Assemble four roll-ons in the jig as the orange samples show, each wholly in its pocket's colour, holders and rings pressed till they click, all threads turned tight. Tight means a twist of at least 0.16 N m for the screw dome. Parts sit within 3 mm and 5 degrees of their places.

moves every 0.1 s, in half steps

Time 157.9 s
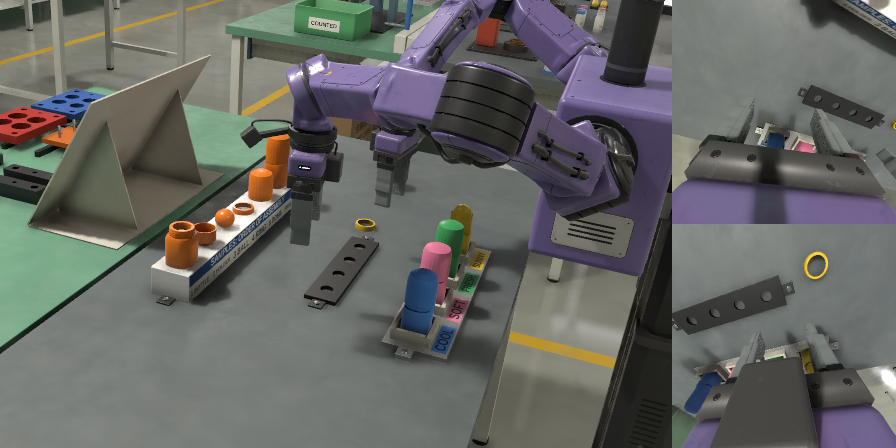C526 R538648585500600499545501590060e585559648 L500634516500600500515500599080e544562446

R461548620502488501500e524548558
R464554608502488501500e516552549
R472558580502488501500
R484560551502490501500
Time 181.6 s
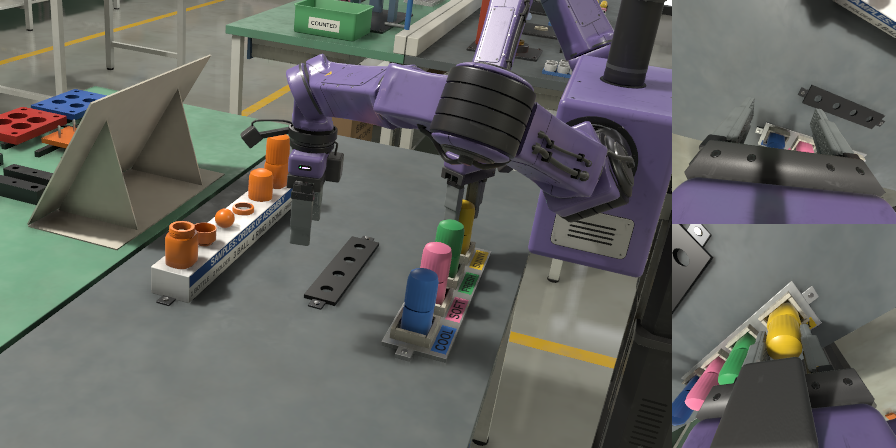C526 R572654582500600501575500566046e598536632 L500634516500600500515500599080e544562446

R501502498498516499500
R501502498498526499500
R501502498500528500500
R500502500
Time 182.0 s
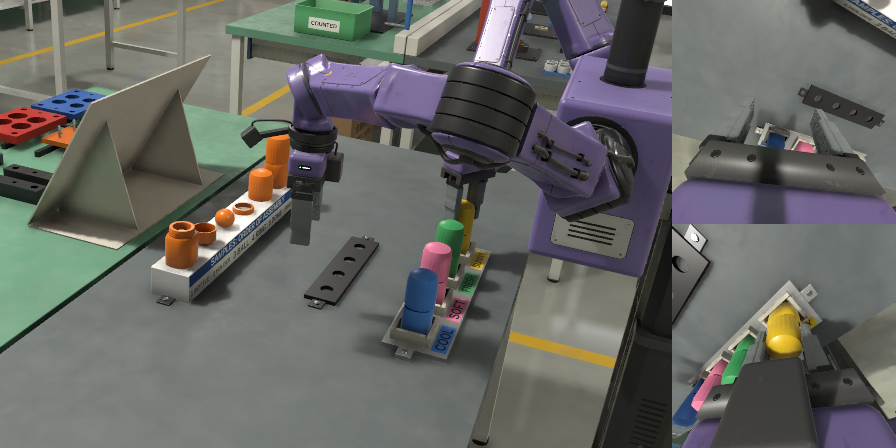C526 R572654582500600500579500562046e599535630 L500634516500600500515500599080e544562446

hold
hold
hold
R500500500498482499500e494510517
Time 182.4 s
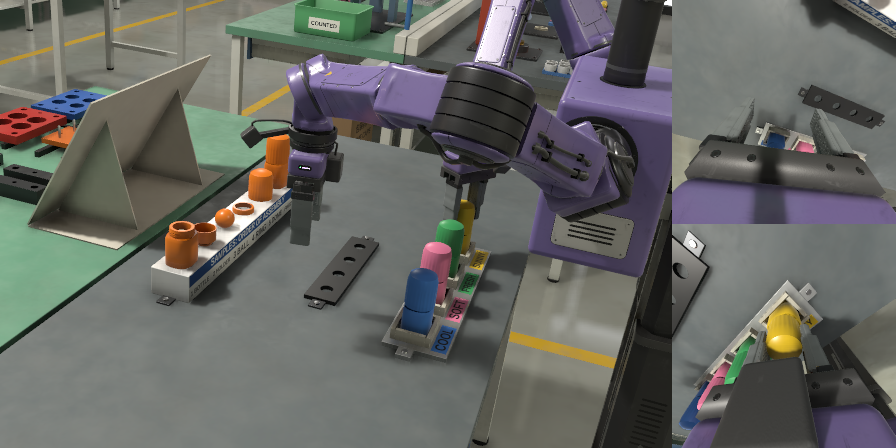C526 R572654582500600501582500558046e599535629 L500634516500600500515500599080e544562446

R500500500498464499500
R500500500498460499500
R500500500500472500518
hold
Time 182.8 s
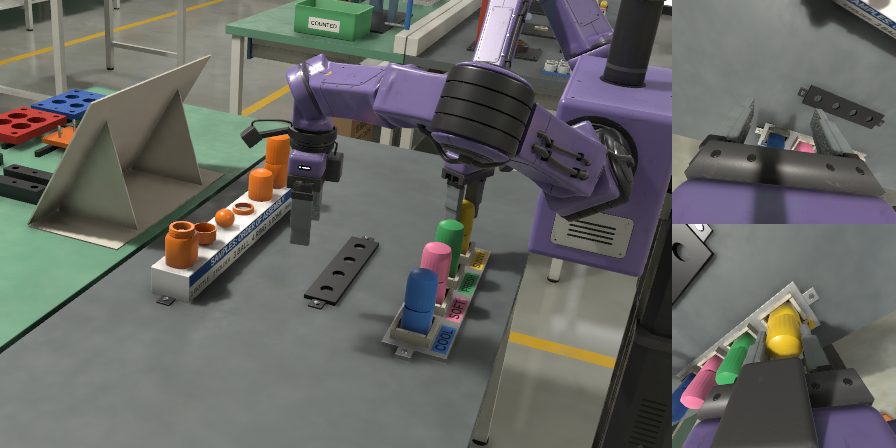C526 R572654582500600500571500570057e598537633 L500634516500600500515500599080e544562446

hold
hold
R500494500
R502468501e523498524
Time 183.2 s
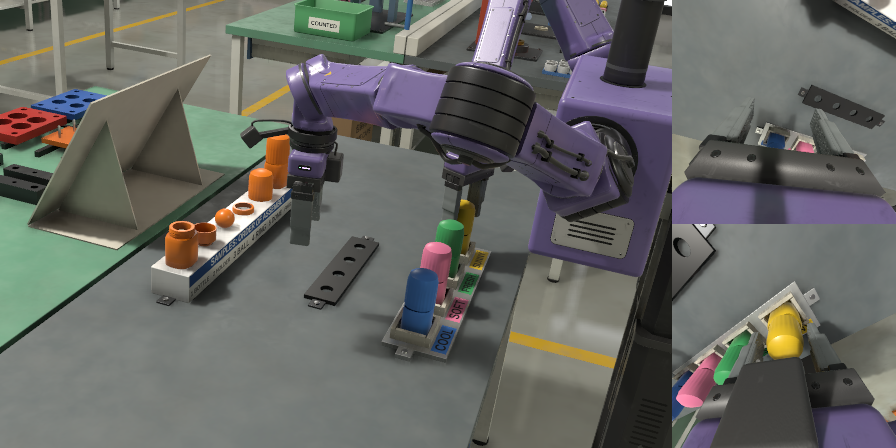C526 R572653582500600500570500572064e598537633 L500634516500600500515500599080e544562446

R501434503e547492542
R492400516e574492562
R483384534e588498571
R465394565
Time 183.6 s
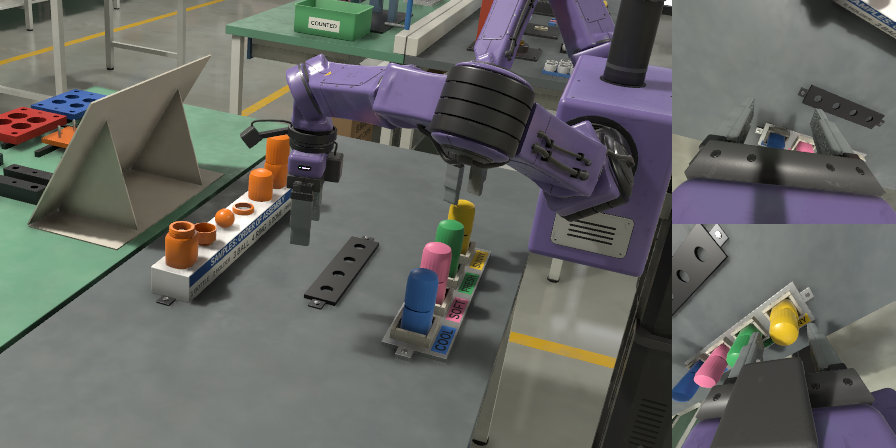C526 R571641584500600500570500572064e608536641 L500634516500600500515500599080e544562446

R449414593500500500516
R435440615
R430460626e540540566
R430480626e524544558
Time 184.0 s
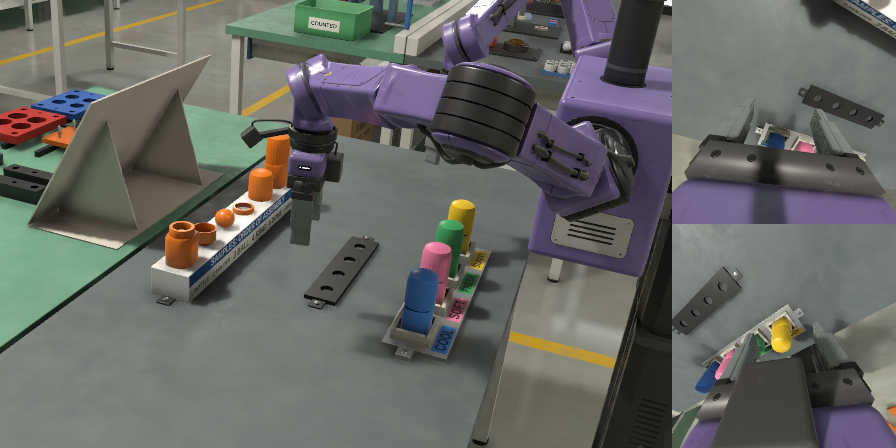C526 R564630597499600500570501572080e619540652 L500634516500600500515500599080e544562446

R435496620e511544550
R449518598
R461534572
R477538543
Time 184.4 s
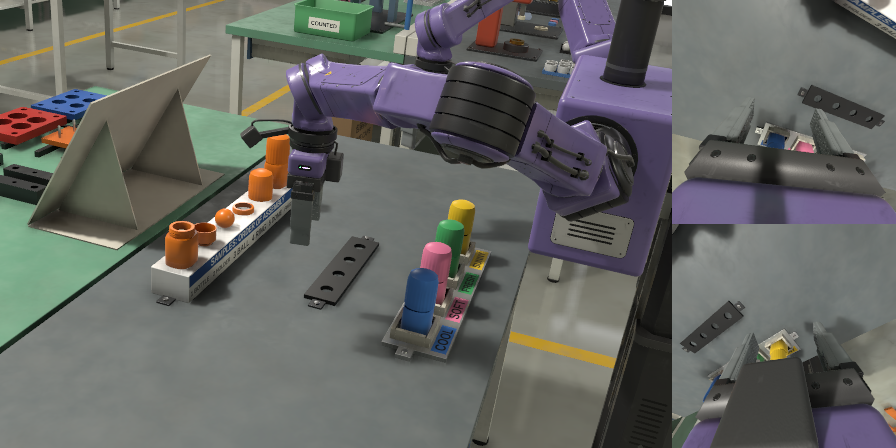C526 R553630616500600499570501572080e620546659 L500634516500600500515500599080e544562446

R489530521
R497518508
hold
R500504500
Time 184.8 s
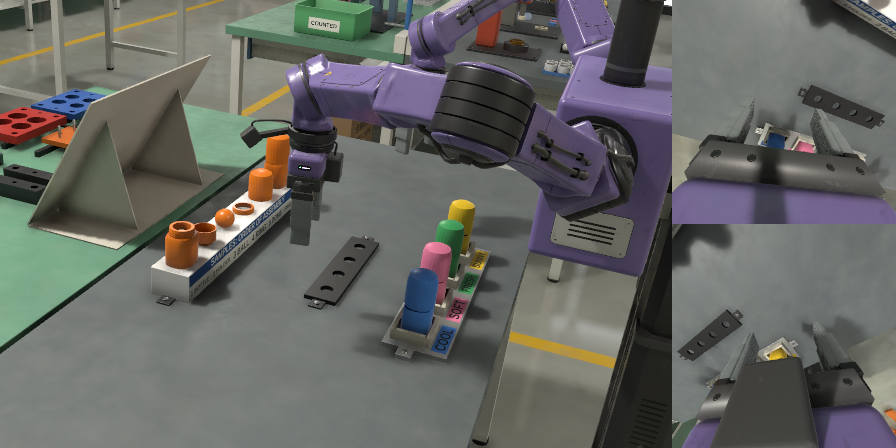C526 R552634619500600500570500572080e618548660 L500634516500600500515500599080e544562446

hold
hold
hold
hold
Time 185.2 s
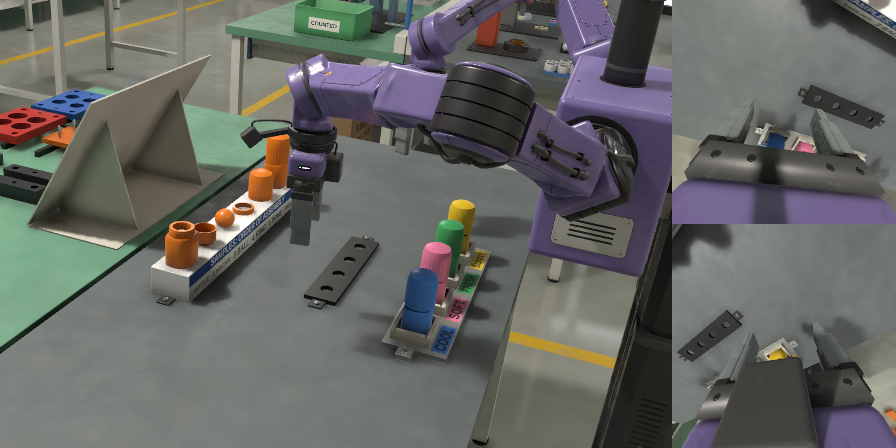C526 R552634619500600500570500572080e618548660 L500634516500600500515500599080e544562446

hold
hold
hold
hold
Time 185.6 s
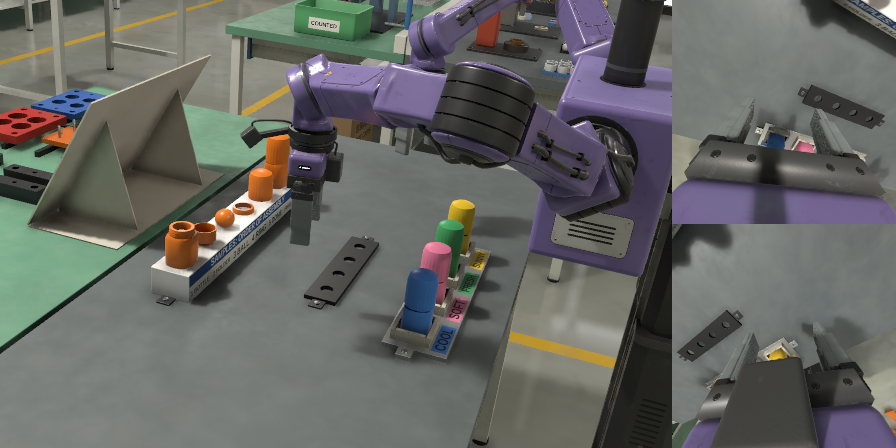C526 R552634619500600500570500572080e618548660 L500634516500600500515500599080e544562446

done
